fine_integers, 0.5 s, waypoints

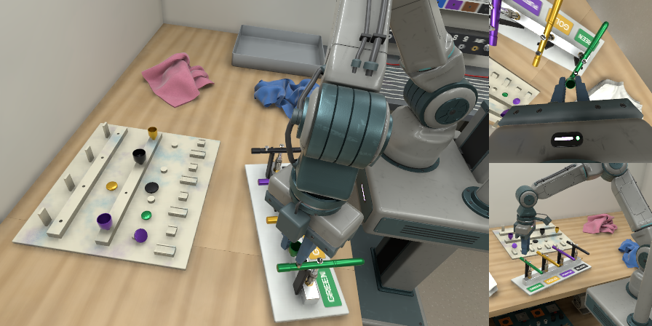R 362 404 945, -1 -1 -100, -76 65 0, 18. Base. Camera 441 654 1341, 3 -72 -70, -99 -13 9
36151,40350,94471,13137,-28373,72,1821,0,0,0

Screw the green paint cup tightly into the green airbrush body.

34783,40932,94730,15399,-27235,-43,0,0,1,-4
